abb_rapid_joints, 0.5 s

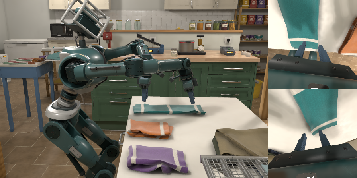R joints 100 22 -101 63 -87 71 -128, 647 -132 891, 30 8 -95, 16 98 13, 43. L joints 106 -7 -99 79 109 -84 74, 390 -119 892, -2 3 -100, -18 -98 -2, 43. Torso joints 279. Base. Camera 393 -1391 1312, -5 96 -28, 100 5 0
T_ROB_R: MoveAbsJ [99.6,21.9,-101.4,63.2,-86.8,70.7,-127.9], vmax, fine, tool0;
T_ROB_R: g_MoveTo 43.0;
T_ROB_L: MoveAbsJ [105.8,-7.3,-99.2,78.9,108.9,-84.1,73.5], vmax, fine, tool0;
T_ROB_L: g_MoveTo 43.0;
Set_torso [278.8];
Set_base [0.0,0.0,0.0];

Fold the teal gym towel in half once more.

T_ROB_R: MoveAbsJ [99.8,24.4,-99.4,64.7,-82.3,73.4,-113.0], vmax, fine, tool0;
T_ROB_L: MoveAbsJ [104.4,1.7,-96.7,86.2,105.3,-82.0,56.5], vmax, fine, tool0;
Set_base [0.0,0.1,0.0];
